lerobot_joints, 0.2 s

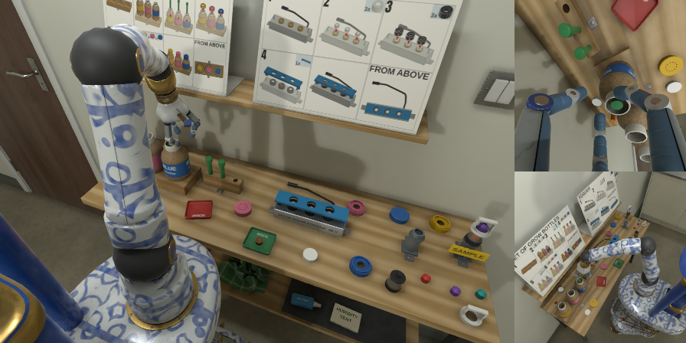R joints -21 12 6 107 -8 51 -88, 474 185 208, 21 1 -98, -49 86 -10, 43, tips 0 -29 146, 26 15 147, -26 15 146. Torso joints 513. Base. Camera -171 -317 747, 70 27 -66, 36 -93 0
{"j1.pos": -21.2, "j2.pos": 11.6, "j3.pos": 6.5, "j4.pos": 106.8, "j5.pos": -8.2, "j6.pos": 50.9, "j7.pos": -88.3, "grip.pos": 30, "thumb_x.pos": 0.0, "thumb_y.pos": -29.4, "thumb_z.pos": 146.3, "index_x.pos": 25.5, "index_y.pos": 14.6, "index_z.pos": 146.6, "middle_x.pos": -25.7, "middle_y.pos": 14.5, "middle_z.pos": 146.3, "t1.pos": 512.7, "forward.pos": 0.0, "left.pos": 0.0, "turn_left.pos": 0.0}

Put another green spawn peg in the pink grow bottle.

{"j1.pos": -16.1, "j2.pos": 11.5, "j3.pos": 4.7, "j4.pos": 111.3, "j5.pos": -7.0, "j6.pos": 46.0, "j7.pos": -95.2, "grip.pos": 30, "thumb_x.pos": 0.0, "thumb_y.pos": -29.3, "thumb_z.pos": 146.3, "index_x.pos": 25.8, "index_y.pos": 14.8, "index_z.pos": 146.5, "middle_x.pos": -26.0, "middle_y.pos": 14.5, "middle_z.pos": 146.3, "t1.pos": 512.7, "forward.pos": 0.0, "left.pos": 0.1, "turn_left.pos": 0.0}
